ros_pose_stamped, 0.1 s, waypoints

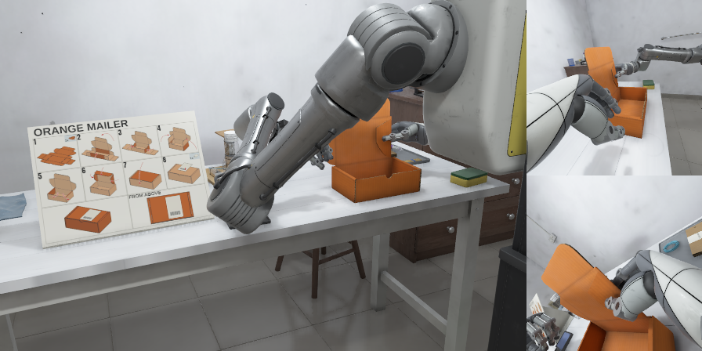R 667 -155 887, -1 99 -17, 100 2 0, 1, tips 16 37 132, 24 54 134, 7 53 134, -11 53 130. L 562 102 877, -26 -55 -79, -56 76 -34, 24, tips 15 -31 135, 24 -70 135, 6 -71 136, -11 -71 131. Base. Camera -555 670 1263, 89 -31 -32, -34 -94 -3
right_pose: {position: {x: 0.6667, y: -0.1547, z: 0.8868}, orientation: {x: -0.536, y: -0.544, z: -0.453, w: 0.460}}
right_gripper: {position: 0.0010}
right_thumb: {thumb_x: 0.0164, thumb_y: 0.0366, thumb_z: 0.1322}
right_index: {index_x: 0.0244, index_y: 0.0544, index_z: 0.1342}
right_middle: {middle_x: 0.0069, middle_y: 0.0532, middle_z: 0.1343}
right_ring: {ring_x: -0.0107, ring_y: 0.0526, ring_z: 0.1298}
left_pose: {position: {x: 0.5615, y: 0.1025, z: 0.8774}, orientation: {x: 0.251, y: -0.913, z: 0.241, w: 0.210}}
left_gripper: {position: 0.0238}
left_thumb: {thumb_x: 0.0152, thumb_y: -0.0306, thumb_z: 0.1346}
left_index: {index_x: 0.0244, index_y: -0.0700, index_z: 0.1354}
left_middle: {middle_x: 0.0062, middle_y: -0.0711, middle_z: 0.1358}
left_ring: {ring_x: -0.0114, ring_y: -0.0711, ring_z: 0.1314}
base: {forward: 0.0000, left: 0.0000, turn_left: 0.000}

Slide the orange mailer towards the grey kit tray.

right_pose: {position: {x: 0.6668, y: -0.1547, z: 0.8866}, orientation: {x: -0.536, y: -0.544, z: -0.453, w: 0.460}}
right_gripper: {position: 0.0035}
right_thumb: {thumb_x: 0.0164, thumb_y: 0.0353, thumb_z: 0.1322}
right_index: {index_x: 0.0246, index_y: 0.0554, index_z: 0.1342}
right_middle: {middle_x: 0.0069, middle_y: 0.0542, middle_z: 0.1343}
left_pose: {position: {x: 0.5905, y: 0.1077, z: 0.8798}, orientation: {x: 0.324, y: -0.856, z: 0.297, w: 0.272}}
left_gripper: {position: 0.0244}
left_thumb: {thumb_x: 0.0154, thumb_y: -0.0294, thumb_z: 0.1347}
left_index: {index_x: 0.0250, index_y: -0.0708, index_z: 0.1355}
left_middle: {middle_x: 0.0062, middle_y: -0.0711, middle_z: 0.1359}
left_ring: {ring_x: -0.0114, ring_y: -0.0710, ring_z: 0.1313}
